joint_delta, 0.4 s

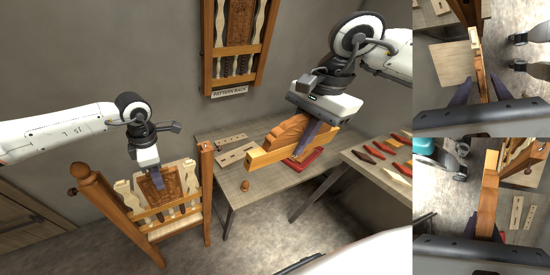R joints 113 79 -92 120 -76 105 -49, 347 -360 398, 0 0 -100, 100 4 0, 23. L joints 91 14 -94 86 -89 86 -17, 471 20 267, 0 0 -100, -100 -3 0, 56. Torso joints 368. Base. Head -20 41. Camera 149 -29 694, 71 -26 -66, -34 -94 0

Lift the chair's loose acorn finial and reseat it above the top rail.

R501499501500502502501490 L545502532500539546516500 B500500500
